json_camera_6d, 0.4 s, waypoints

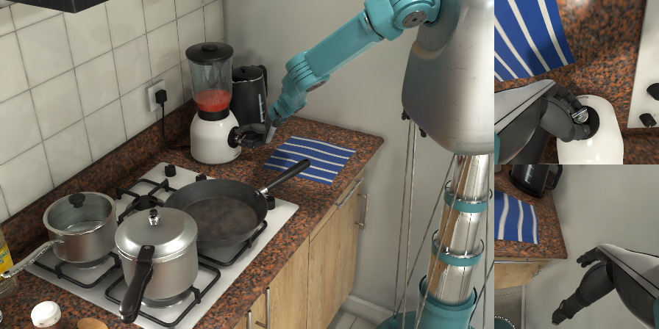R 518 -124 1833, 3 85 53, -24 -51 83, 96, tips 15 -12 123, 21 106 124, 4 106 125. L -20 -88 1901, -96 16 24, -28 -62 -73, 36, tips 14 -22 124, 22 -73 125, 3 -72 125. Camera 1022, -3 -85 -53
{"right": {"position": [0.518, -0.124, 1.833], "rotation": [-0.971, 0.149, -0.184, -0.235, -0.509, 0.828], "gripper": 0.096, "thumb": [0.015, -0.012, 0.123], "index": [0.021, 0.106, 0.124], "middle": [0.004, 0.106, 0.125]}, "left": {"position": [-0.020, -0.088, 1.901], "rotation": [-0.033, 0.772, -0.634, -0.284, -0.616, -0.735], "gripper": 0.036, "thumb": [0.014, -0.022, 0.124], "index": [0.022, -0.073, 0.125], "middle": [0.003, -0.072, 0.125]}}

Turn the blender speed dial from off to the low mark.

{"right": {"position": [0.518, -0.124, 1.833], "rotation": [-0.971, 0.149, -0.184, -0.235, -0.509, 0.828], "gripper": 0.096, "thumb": [0.015, -0.012, 0.123], "index": [0.021, 0.106, 0.124], "middle": [0.004, 0.106, 0.125]}, "left": {"position": [0.027, -0.097, 1.889], "rotation": [-0.033, 0.773, -0.633, -0.285, -0.615, -0.736], "gripper": 0.044, "thumb": [0.015, -0.017, 0.124], "index": [0.021, -0.076, 0.125], "middle": [0.004, -0.076, 0.125]}}
